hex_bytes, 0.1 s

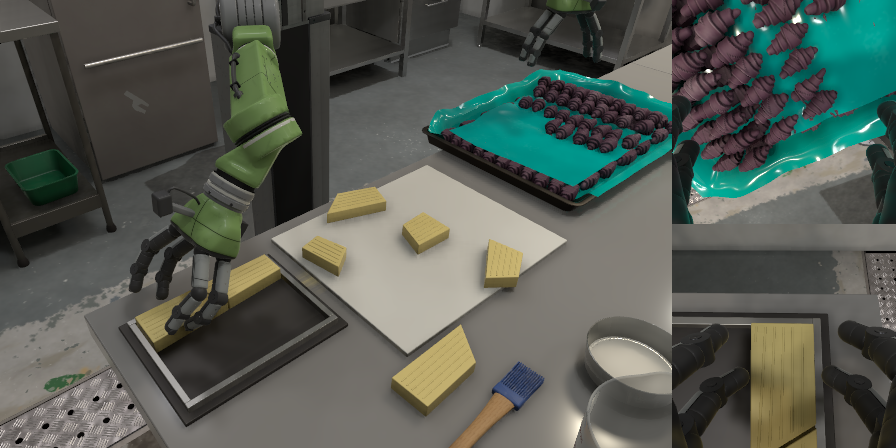R -211 501 500, -49 74 -45, -67 0 74, 77, tips 18 -47 146, 18 46 146, -18 37 146, -18 -36 146. L 477 409 1148, 1 100 -5, -98 0 -20, 126, tips 18 74 147, 18 -74 147, -18 -74 147, -18 74 147. Base. Camera 546, 0 60 80, 100 -1 0

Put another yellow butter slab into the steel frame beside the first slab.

80080080080080080062E8008008008008008008008008008007C880E800800800800800800000800800800800800800800800800800800800800800800
